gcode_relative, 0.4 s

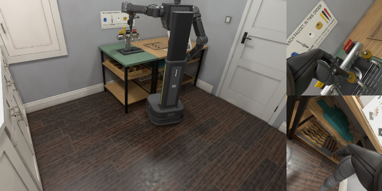R 163 -299 660, -7 -19 -98, 99 13 -10, 81, tips 13 -10 103, 18 89 104, 3 90 105, -11 90 102, -24 88 86. L 571 351 1080, 0 0 -100, -100 -7 0, 26, tips 13 -19 105, 20 -55 106, 5 -59 105, -9 -34 55, -18 -33 50. Base. Camera -1662 829 1515, 80 -25 -55, -27 -96 5

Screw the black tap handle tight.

T2 G91 G1 X-1.1 Y-0.5 Z-0.5 A-0.2 B0.6 C-21.5 S6.7
T2 M100 (thumb) 0.9 -16.2 -3.9
T2 M100 (index) -0.8 5.1 -2.2
T2 M100 (middle) 0.0 6.8 -1.4
T2 M100 (ring) 0.0 0.0 -3.1
T2 M100 (little) 0.4 0.4 -1.1
